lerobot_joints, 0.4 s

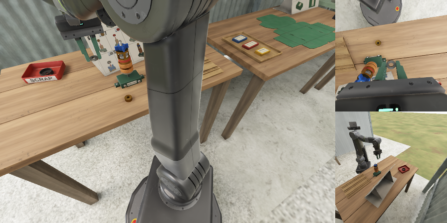R joints -63 15 71 0 93 25, 312 353 1022, 0 1 -100, -62 79 1, 26. Torso joints 267. Base. Head 11 51. Camera -96 16 1303, 62 12 -78, 20 -98 0
{"j1.pos": -62.9, "j2.pos": 15.3, "j3.pos": 71.5, "j4.pos": 0.4, "j5.pos": 92.9, "j6.pos": 24.8, "grip.pos": 23, "t1.pos": 267.1, "forward.pos": 0.0, "left.pos": 0.0, "turn_left.pos": 0.0, "pan.pos": 11.5, "tilt.pos": 51.1}

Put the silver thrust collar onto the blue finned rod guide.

{"j1.pos": -51.5, "j2.pos": 19.5, "j3.pos": 61.0, "j4.pos": 0.0, "j5.pos": 99.1, "j6.pos": 11.7, "grip.pos": 0, "t1.pos": 267.0, "forward.pos": 0.2, "left.pos": -0.2, "turn_left.pos": 0.0, "pan.pos": 11.5, "tilt.pos": 51.1}
